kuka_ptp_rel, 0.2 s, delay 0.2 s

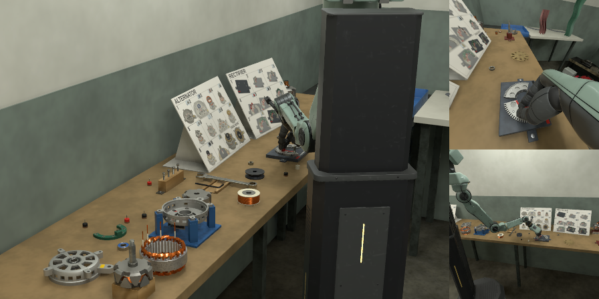R joints -7 25 73 -23 -65 80, 784 41 47, 34 29 -89, 52 -85 -8, 0, tips 19 43 149, 23 60 150, 8 54 76, -14 52 68. Torso joints 725. Base. Camera -1744 479 884, 95 -8 -32, -8 -100 0

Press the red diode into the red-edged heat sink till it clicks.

PTP_REL {A1 0.03, A2 0.04, A3 -0.09, A4 0.03, A5 0.05, A6 -0.01}
GRIP(11.4)
SET_thumb({thumb_x -0.1, thumb_y -6.1, thumb_z -0.9})
SET_index({index_x -2.2, index_y 13.9, index_z -1.0})
SET_middle({middle_x 0.0, middle_y 0.0, middle_z 7.1})
SET_ring({ring_x 0.0, ring_y -0.3, ring_z 5.8})
